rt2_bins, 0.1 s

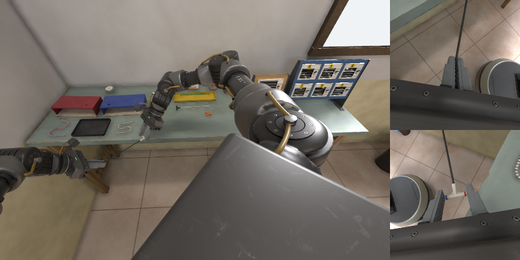R 577 -312 61, 14 63 -76, 97 -22 0, 40. L 619 -110 48, -13 -64 -76, -98 20 0, 3. Camera 97 -64 649, 39 -54 -75, -81 -59 0

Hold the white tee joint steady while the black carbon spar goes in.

0 128 128 128 128 128 128 187 128 125 128 127 123 126 254
